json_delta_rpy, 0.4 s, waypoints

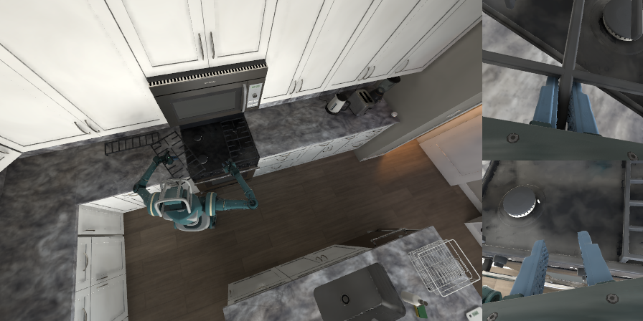R 442 -303 197, 63 44 -64, 58 -82 0, 34. L 530 178 105, 44 -54 -72, -77 -63 1, 11. Base. Camera -174 -359 1722, 39 -6 -92, -1 -100 6

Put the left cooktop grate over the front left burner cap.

{"right": {"position": {"x": -2.7, "y": -1.3, "z": 0.9}, "rotation": {"roll": 0.4, "pitch": 0.2, "yaw": 0.0}}, "left": {"position": {"x": -1.3, "y": 0.6, "z": 14.7}, "rotation": {"roll": -1.3, "pitch": -1.7, "yaw": 0.3}, "grip": 0.00}, "base": {"forward": -9.1, "left": 39.1, "turn_left": -12.8}}
